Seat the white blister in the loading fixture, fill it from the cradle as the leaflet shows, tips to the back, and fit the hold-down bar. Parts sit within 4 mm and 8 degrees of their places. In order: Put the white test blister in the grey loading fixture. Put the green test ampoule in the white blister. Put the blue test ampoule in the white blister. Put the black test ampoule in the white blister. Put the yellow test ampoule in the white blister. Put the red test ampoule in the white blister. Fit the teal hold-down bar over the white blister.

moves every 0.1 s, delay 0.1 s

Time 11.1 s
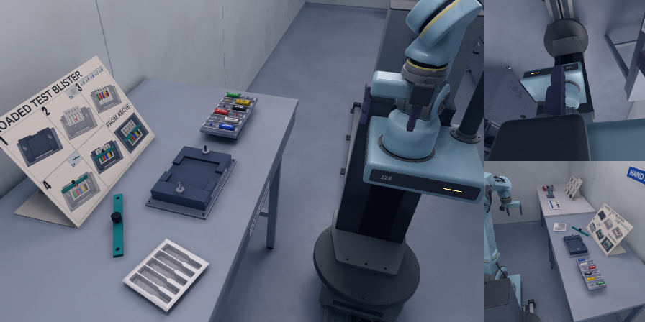C537 R576594394500600500405500531072e613523464

hold
B502500496
B508500487
B516500473
B524501460
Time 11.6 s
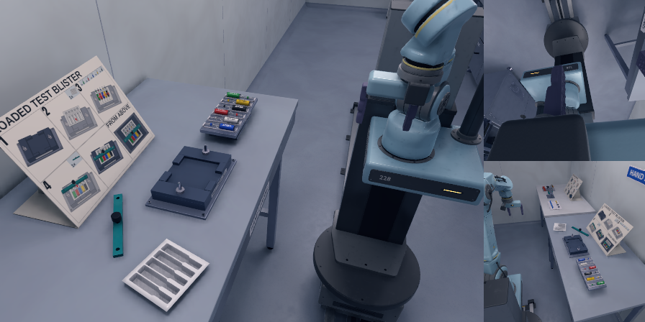C537 R573594394500600500406500534072e612523463

B530502449
B536502439
B539504432
B542508427
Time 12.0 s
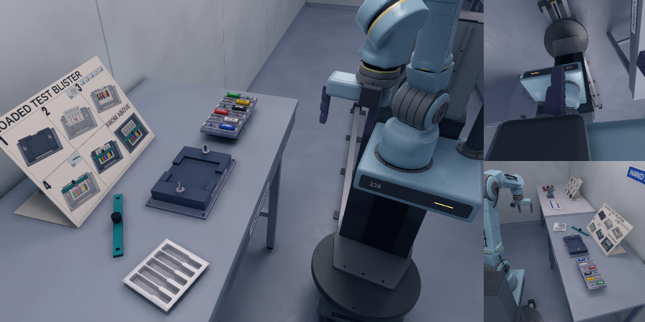C537 R552594392500600500413500548072e604523455

B542510425
B539511426
B536513428
B532513434
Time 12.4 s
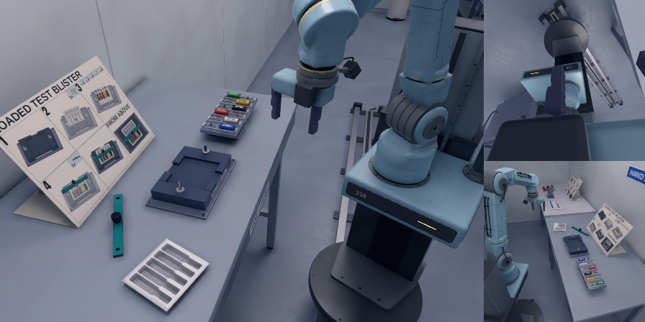C537 R528594393500600500426500567072e592523443

B527513442
B521512451
B516509463
B510506476
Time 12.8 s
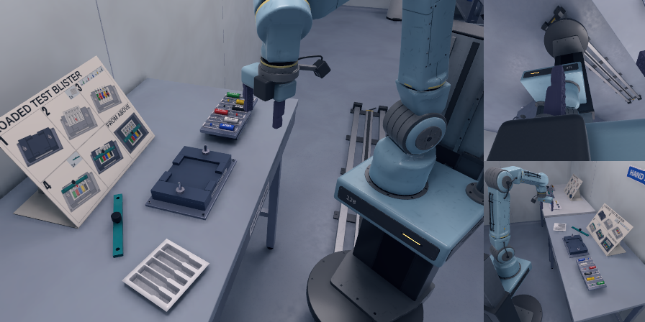C537 R514594398500600500438500578072e585523436

B504503489
hold
hold
hold
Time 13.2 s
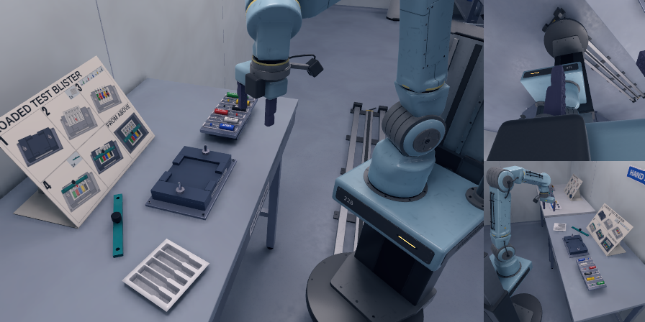C537 R512594399500600500440500580072e583523435

hold
hold
R495505498500495500500
R489511494500488500500
R480521489500478500500
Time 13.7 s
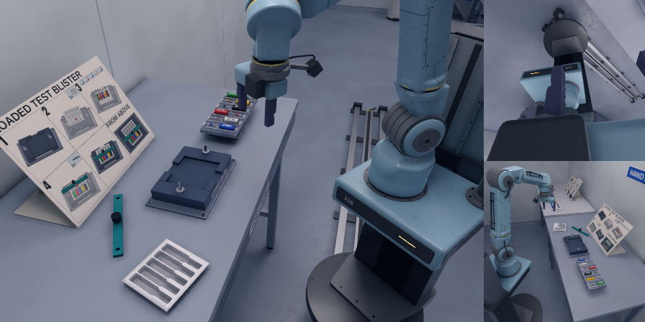C537 R511594399500600500438500579072e582524435

R473529486500470500461
R468534484500465500500
R466535483500464500500
R466536482500463501500
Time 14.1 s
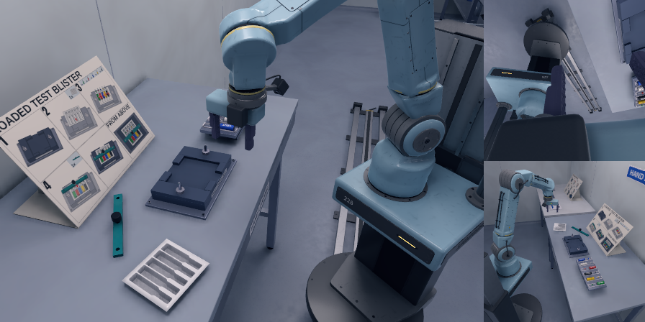C537 R500606393501600501412500547060e567529431

R465536482499462501500
R466536482499462500500
R466536483500463500500
R466537482500464501500
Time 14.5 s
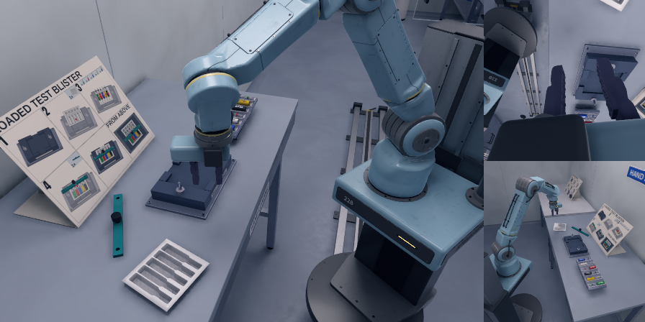C537 R486621386501600500400501492033e548539428

R467538483499464501500
R469539484499466501500
R471541486500469500500
R476543487500473500500
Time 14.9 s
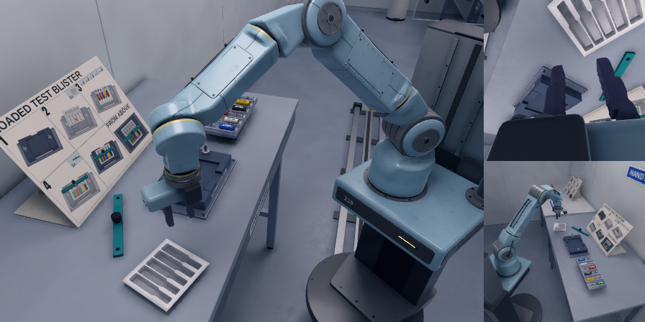C537 R471638378500600500418500442033e531555424

R480545490500478501500
R486540493500485501500
R492533496499491500500
R497523498
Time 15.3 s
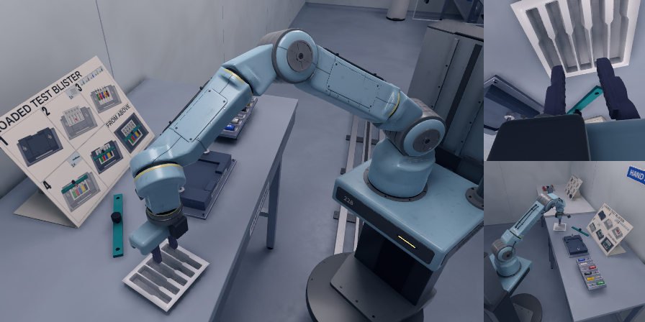C537 R463656374500600501441501419033e520571420

R499513499500499501500
R500506499
R500502500
hold
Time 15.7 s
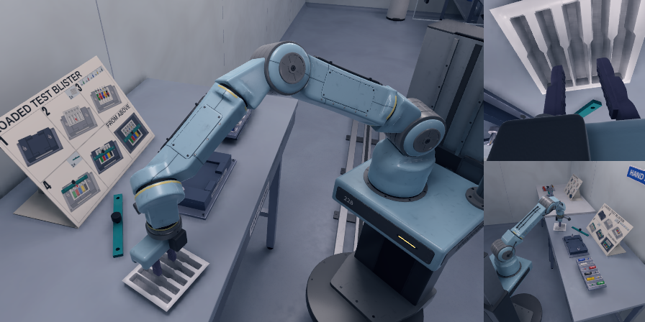C537 R462663373500600500445500417033e518575419

hold
R499505500
R499511501
R499514501
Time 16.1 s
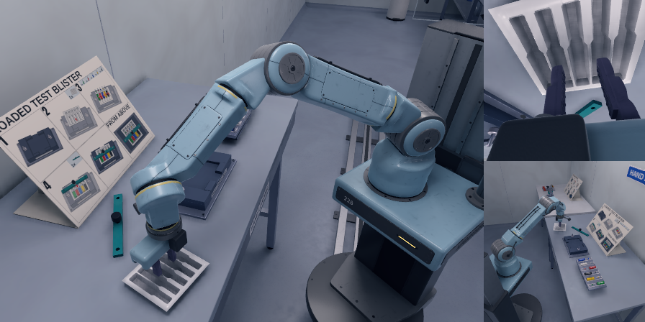C537 R462664374500600500445500417033e518575419

R500513500
R500510499
R500506500
R499502499
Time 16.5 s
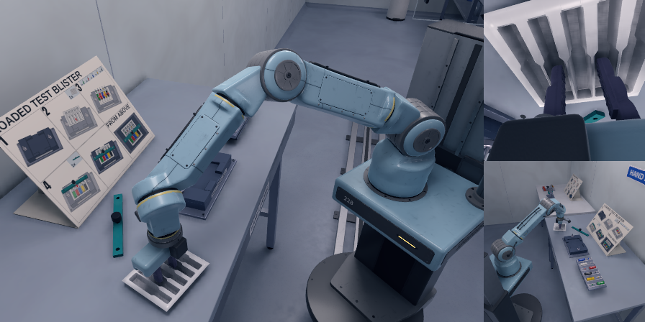C537 R462670374500600500444500417033e516578419

hold
hold
hold
R500500500500500500489
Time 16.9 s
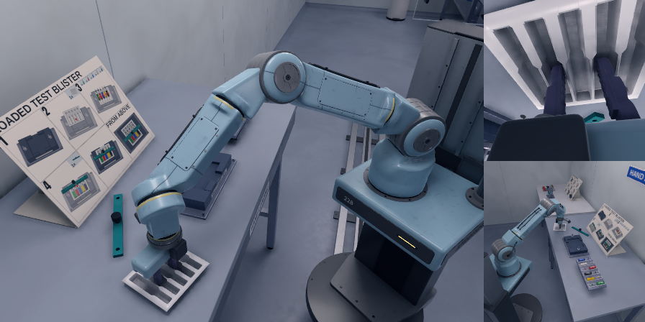C537 R461670373500600500445500417033e516579418

hold
hold
hold
hold
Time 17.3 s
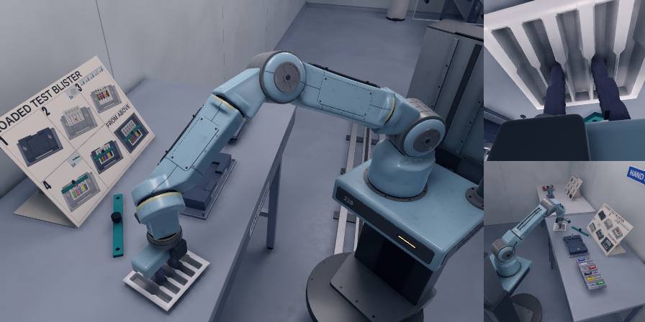C537 R461670373500600500445500417027e516579418

R500500500500500500493
R500500500500500500504
hold
hold
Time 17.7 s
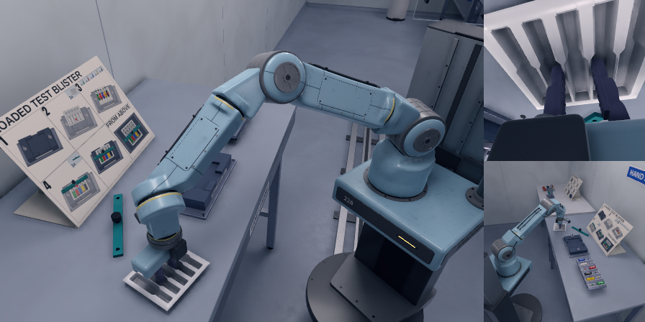C537 R461670373500600500445500417027e516579418

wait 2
R500492500e500498504
R500482500
R500467502500502500500
R500457506500507500500
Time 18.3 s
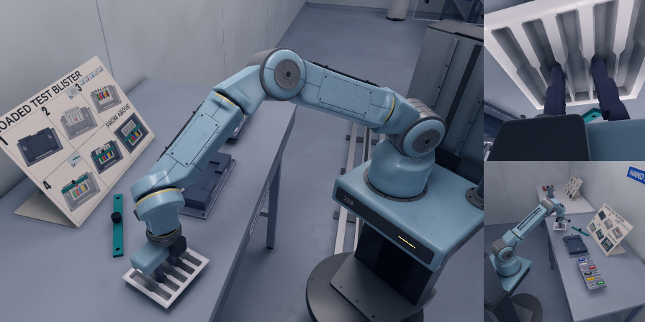C537 R461667373500600500445500417027e517577420

R501457516500519500500
R502465527500531499500
R502480534500538499500
R502493536500542500500
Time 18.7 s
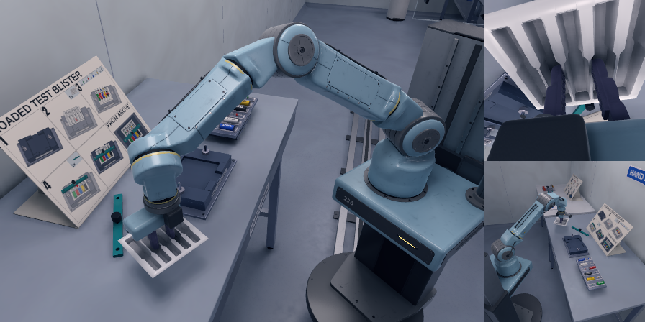C537 R462649380500600500424500435027e523566424

R503500537500544500500
R503500538500544500500
R502500538500544500500
R502500538500544499500
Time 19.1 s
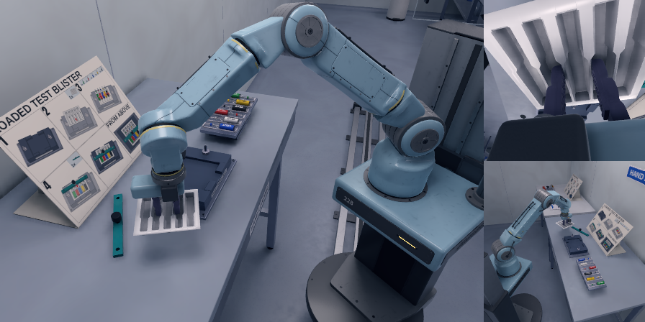C537 R463648396500600500400500494027e527558430

R503500538500544499500
R503500538500544500500
R503500538500544500500
R503500537500544499500
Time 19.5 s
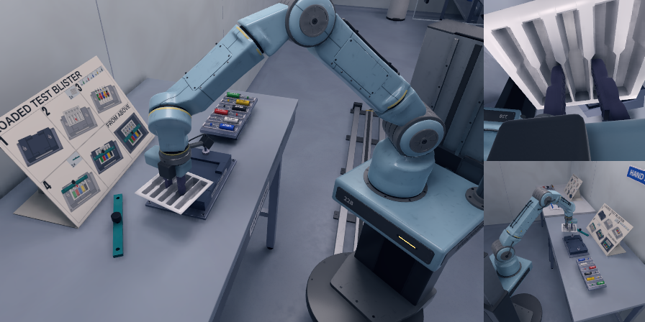C537 R464648413500600499419500558027e531554434

R502500537500544499500
R502500537501543500500
R503502538501544500500
R503505537500543500500
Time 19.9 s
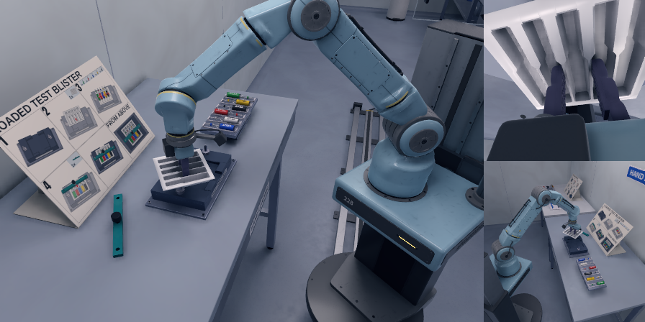C537 R465648429500600500472500596027e533551436

R502516531500536500500
R501525523500527500500
R501525512500515499500
R500517505
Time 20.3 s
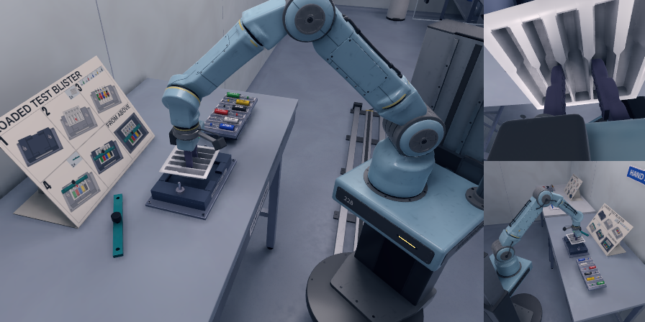C537 R466654443500600500526500597027e531553438

R500508500
hold
hold
R500500500
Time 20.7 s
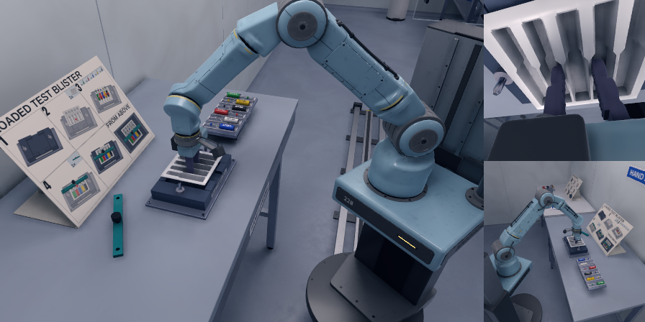C537 R467659444501600500530500595027e529555438

R500501500
R500506500
R500510499501500500500
R500510499
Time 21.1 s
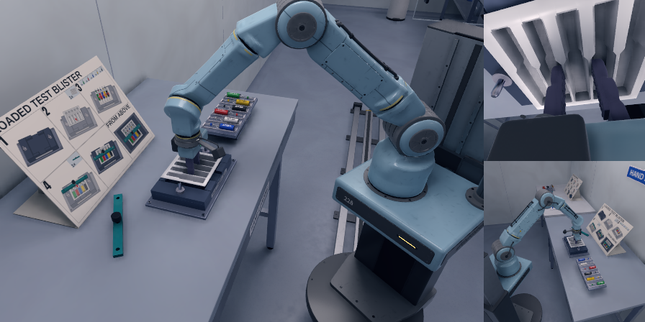C537 R467660444501600500530500595027e529556438

R501507500
R500504501
R500501500
hold
hold
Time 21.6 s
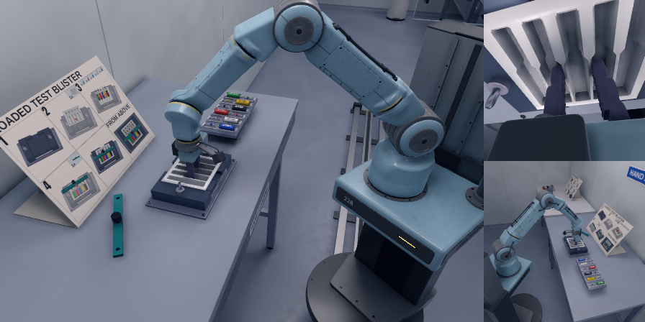C537 R467663444501600500530499595027e527557437

R500501499500500500510
R499501498500500500503
hold
R500498500
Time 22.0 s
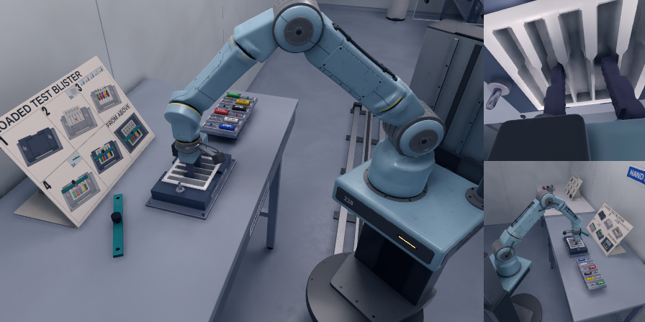C537 R466663443501600500530499595036e527557437

R500491501
R501483502500502500500
R503472510500508500500
R505465520500517500492
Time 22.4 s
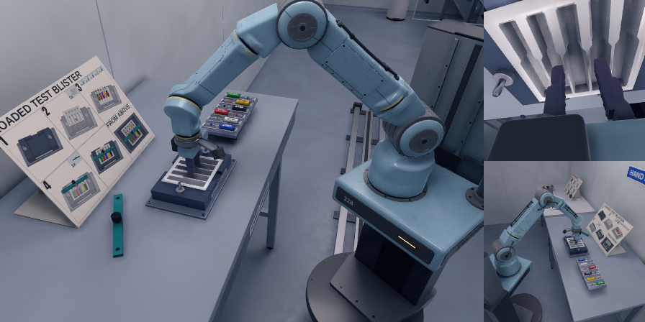C537 R467658444501600500533499595030e529555437

R509473536500529500500
R511488547500538500500e508492515
R513498552500542500500
R514500553500543500500
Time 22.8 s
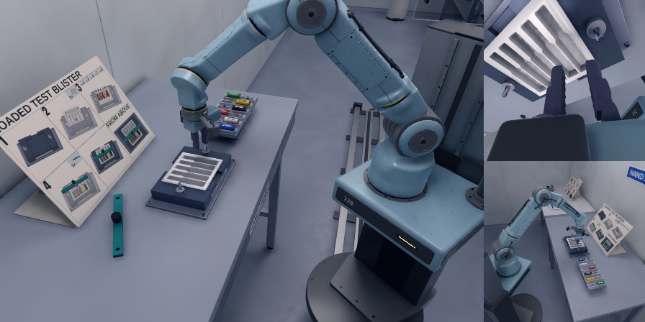C537 R471649460500600500572499570022e534550441

R513500553499544500500
R513501554499544500500
R513500553500543500500
R513500552500543500500
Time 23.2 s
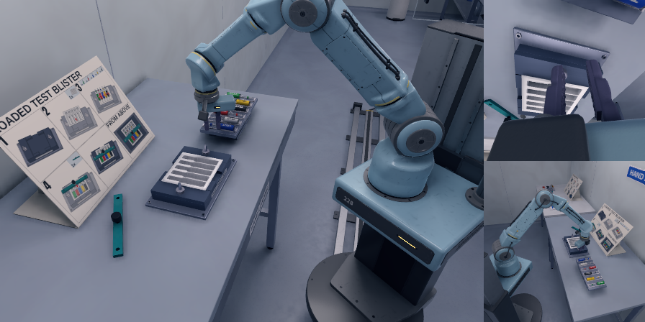C537 R477649484500600499599500510022e534550447

R513500553500543500500
R513501554500543500500
R513500552500543500500
R513500552500543500500
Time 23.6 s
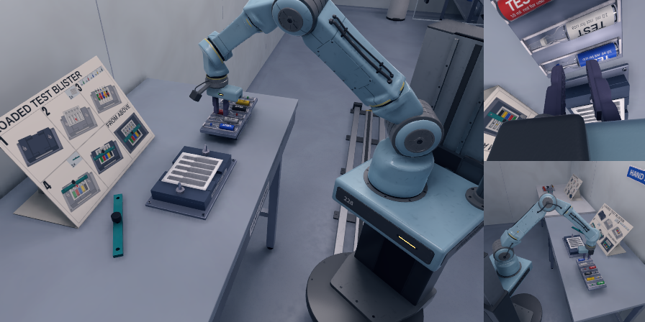C537 R483649507500600500585500447022e531554454

R513500553500543500500
R513501554500543500500
R513501553500543500500
R513500551500542500500
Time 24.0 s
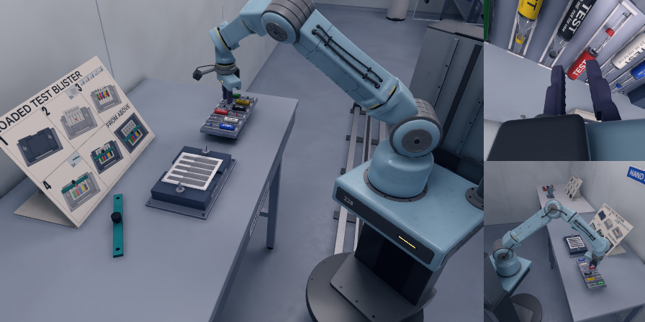C537 R488649530500600500535500406022e526562464

R513500549500540500500
R511502543500535500500
R508503530500525500500
R504503518501515500500
